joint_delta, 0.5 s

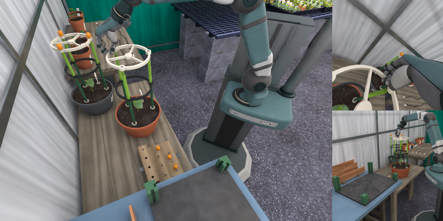R joints 71 20 77 44 -2, 279 -589 471, -1 -4 -100, 36 -93 4, 1, tips 16 44 122, 23 62 123, 6 57 124. Torso joints 511. Base. Camera 756 -117 813, -61 -28 -74, -42 91 1

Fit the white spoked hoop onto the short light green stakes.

R504500513488519499t498529483i499486495m498479488 B500500500
